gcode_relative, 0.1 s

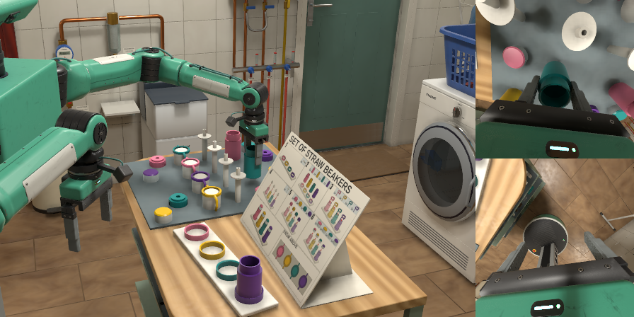R 362 -267 270, 0 0 -100, -21 -98 0, 110. L 625 495 101, 0 0 -100, -55 83 0, 57. Base. Camera 737 -1224 873, -8 91 -41, 99 10 2

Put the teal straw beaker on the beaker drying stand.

T2 G91 G1 X-1.2 Y-5.3 Z22.0 A0.0 B0.0 C0.0 S47.3
